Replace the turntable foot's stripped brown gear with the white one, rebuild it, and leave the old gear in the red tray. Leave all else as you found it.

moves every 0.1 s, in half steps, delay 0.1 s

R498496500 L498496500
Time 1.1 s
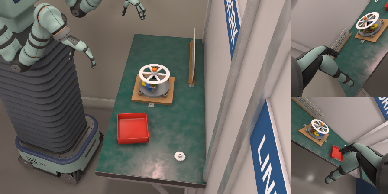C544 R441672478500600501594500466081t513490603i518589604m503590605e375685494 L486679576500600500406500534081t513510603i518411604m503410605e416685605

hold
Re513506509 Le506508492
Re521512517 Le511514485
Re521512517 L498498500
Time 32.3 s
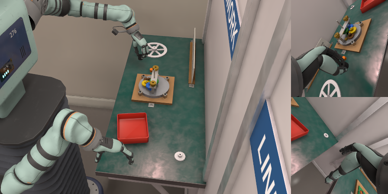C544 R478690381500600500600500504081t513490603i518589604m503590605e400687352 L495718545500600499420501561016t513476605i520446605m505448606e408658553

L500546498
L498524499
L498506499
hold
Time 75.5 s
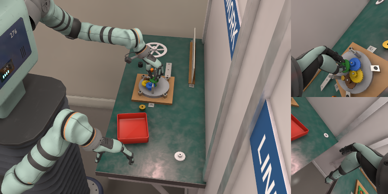C544 R478690381500600500600500504081t513490603i518589604m503590605e400687352 L511711502500600500403500523006t513471604i521453606m506451605e421672538

L498446500
L498444500
L498444499t501490497i498507498
L499448496t501489497m500505498
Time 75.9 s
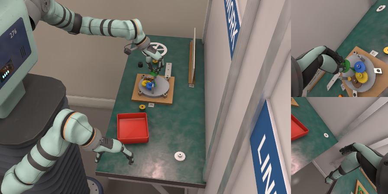C544 R478690381500600500600500504081t513490603i518589604m503590605e400687353 L511700502500600500403500523006t513470604i521453606m505451605e423668541

L500460484500498500500t501488496i498508497
L501472465500496500500
L506490441500494500500t501490497i499507497m500504498e531520467
L508512424500494500500t502491497i499506498
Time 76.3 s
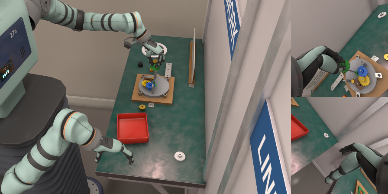C544 R478690381500600500600500504081t513490603i518589604m503590605e400687353 L511692499500600500402500522005t512470604i520454606m505451605e428666542

L508536418500494500500i499505498
L506552418500494500500t502490497i498506498
L506562418498494499500t501489497m500505498
L507568422500494498500t501488496i498507497
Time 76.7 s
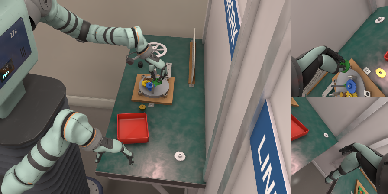C544 R478690381500600500600500504081t513490603i518589604m503590605e400687353 L513699481500600501401499517005t513470604i521454606m505451605e434674530

L505570437500494500500
L503570456t502488496
L500566475
L498558492500500498500
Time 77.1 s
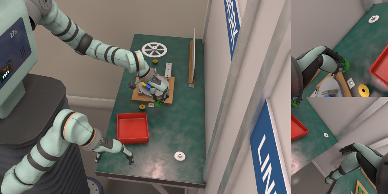C544 R478690381500600500600500504081t513490603i518589604m503590605e400687353 L515716467499600500401499513005t512470604i521454605m505451605e435680517

L498538500
L497520503
L496508501t502492497i498506498m500504498
hold
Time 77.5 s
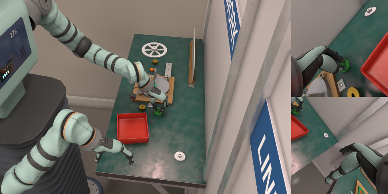C544 R478690381500600500600500504081t513490603i518589604m503590605e400687353 L515725466500600500401500513005t512470604i521454605m505451605e434682516

hold
hold
Lt501493498i499504499m500502499
L500496500500498500500t500498500i500501500m500501500
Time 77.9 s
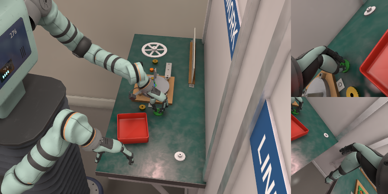C544 R478690381500600500600500503081t513490603i518589604m503590605e400687352 L515726466500600500401500513005t513471604i520454606m505451605e433682516

Lt500501500i500499500m500499500
Lt500501500m500499500
L498496500500502500500t500502500i500498500m500498500
L498492500t500502500i500497500m500497500
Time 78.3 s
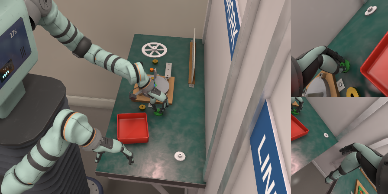C544 R478690381500600500600500504081t513490603i518589604m503590605e400687352 L515726466500600500401500512009t513472605i521452606m505450605e433682515

L498478499t500505500i500492500m500494500
L496464501t500504500m500495500
L494448510m500497500
L493436522i499498499
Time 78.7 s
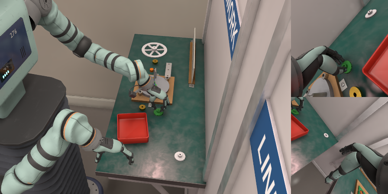C544 R478690381500600500600500504081t513490603i518589604m503590605e400687353 L515722467500600500401500513018t512476605i521446606m505445605e434681516

L487432545500502500500
L481432565
L477438574500502500500
L474452579
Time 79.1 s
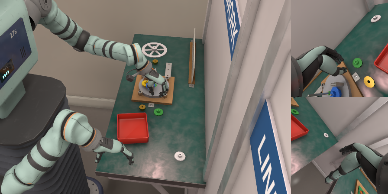C544 R478690380500600500600500504081t513490603i518589604m503590605e400687352 L512708476500600500401500514020t512477605i520444605m505444605e432678524

L476472578500502500500
L480492569500504500500
L486514549
L491534529
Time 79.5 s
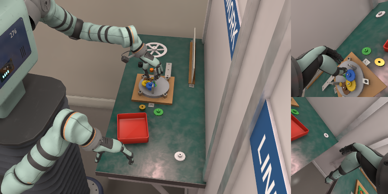C544 R478690381500600500600500504081t513490603i518589604m503590605e400687352 L508701493500600499401501516020t512477605i520444605m505444605e424672537

L495546514
L497552503
L498540499502500500500
L498524499
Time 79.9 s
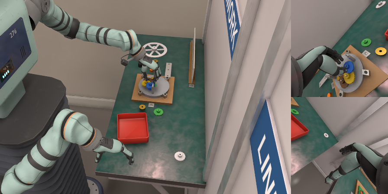C544 R478690381500600500600500503081t513490603i518589604m503590605e400687352 L507713497500600500401500516020t512477605i520444605m505444605e419674537

L498510499
hold
hold
L498496499
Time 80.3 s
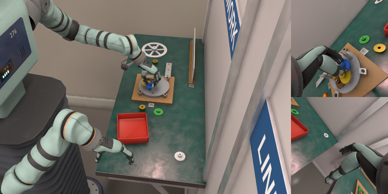C544 R478690381500600500600500504081t513490603i518589604m503590605e400687352 L507715497500600500401500516020t512477605i520444605m505444605e419674536

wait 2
Lt500494499i500503500m500504500
L498496499500498500500t500494499
Lt500494500i500503500m500504500
L498496500500502500500i500504500m500505500
Lt500497500
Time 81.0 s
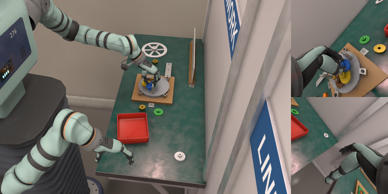C544 R478690381500600500600500504081t513490603i518589604m503590605e400687352 L507715497500600500401500515011t512472604i520447605m505448605e419674536

Lt500496500i500504500m500505500
Lt500501500i500504500m501500500
Lt500498499i500501500m500501499
Lt501493497i500501499m500503498
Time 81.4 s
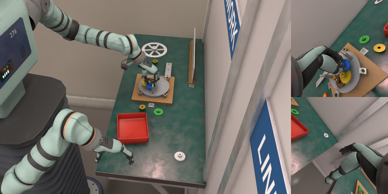C544 R478690381500600500600500504081t513490603i518589604m503590605e400687352 L507715497500600500401500516009t512472605i520450605m505451606e419674536

L498496499t501488496i499503499m500505498
L498486499t501491498i499503499m500504499
L498470499
L500448498
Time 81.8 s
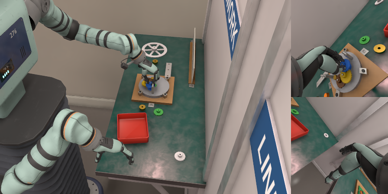C544 R478690381500600500600500504081t513490603i518589604m503590605e400687352 L506712497500600500401500516006t513470604i520450605m506452605e419673537

L499434496t501492497m499504498
L500438484500508500500i499504498
L503452470500516500500
L507474453500526500500i499505498m500504498
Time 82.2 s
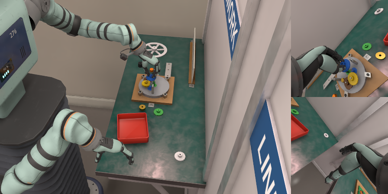C544 R478690381500600500600500504081t513490603i518589604m503590605e400687352 L507701495500600500402500520006t513469604i520449605m505452605e422670539

L510492440500534500500
L510504434500536500500
L510510432500536500500t501490497m500504498
L508516434500536500500
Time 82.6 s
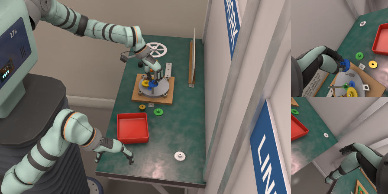C544 R478690381500600500600500503081t513490603i518589604m503590605e400687352 L510701480500600501412500547006t513469604i520449605m505452605e433669536

L508518434500536500500
L508520434498536500500t500490497i499506498
L509522436498536500500
L510522434500536498500
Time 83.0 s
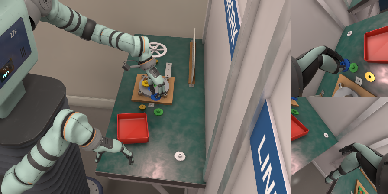C544 R478690381500600500600500504081t513490603i518589604m503590605e400687353 L512706467500600500426499567006t513469604i520449605m505452605e439670531

L510522434500536498500
L510522434500536500500e537506449
L510522434500536500500e536506446
L508522434500536500500
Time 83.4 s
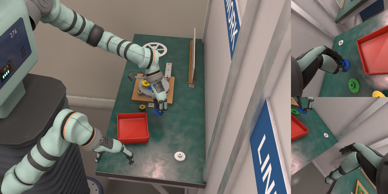C544 R478690381500600500600500503081t513490603i518589604m503590605e400687353 L515712452500600500448499585006t512469604i520450605m505452605e448671521

L508522434500536500500
L509522436500536498500
L509522438500536498500
L508520449500528500500
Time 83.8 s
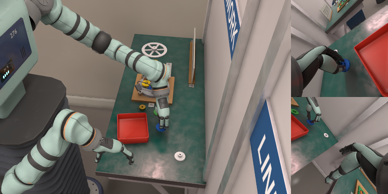C544 R478690381500600500600500504081t513490603i518589604m503590605e400687353 L517718438500600500474500596006t512469604i520450605m505452605e456671508

L503520464500520500500
L499520482
L499518494
L499516502500500500500
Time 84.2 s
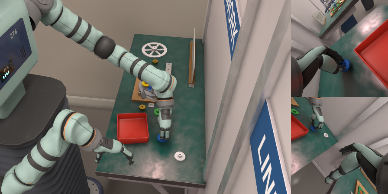C544 R478690380500600500600500504081t513490603i518589604m503590605e400687353 L518723431500600500486500599006t512469604i520450605m505452605e460669498

L499514502
hold
L498500500500500498500
hold
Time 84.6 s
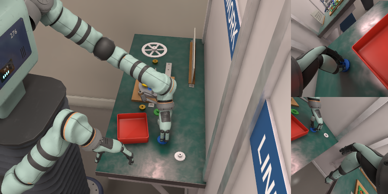C544 R478690380500600500600500504081t513490603i518589604m503590605e400687353 L518726431500600500486500599006t512469604i520450605m505452605e460670496

hold
hold
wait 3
L498496500
hold
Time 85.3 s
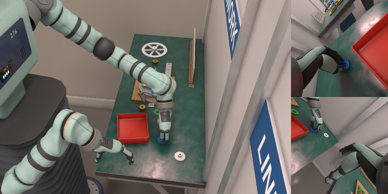C544 R478690380500600500600500504081t513490603i518589604m503590605e400687353 L518726431500600500486500599006t512469604i520450605m505452605e459670496

hold
Lt501493498i499504499m500504499
Lt500497499i500501499m500501499
Lt500501500i500499500m500499500
Lt500501500i500499500
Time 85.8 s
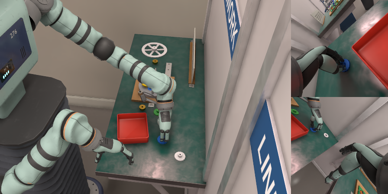C544 R478690381500600500600500504081t513490603i518589604m503590605e400687353 L518726431500600500486500599006t513469604i520449605m505452605e459670497

L498496500t500502500i500498500m500498500
L498490500t500502500i500497500m500498500
L498478500t500507500i500494500m500493500
L497464503t500508500i500494500m500492500
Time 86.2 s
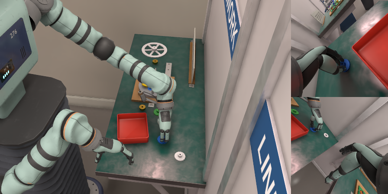C544 R478690380500600500600500504081t513490603i518589604m503590605e400687353 L518725431500600500486500599011t512472604i520447605m505450605e460670497

L495442514500506500500i500496500
L493424529500512500500
L485424555500520502500
L481434579500528502500
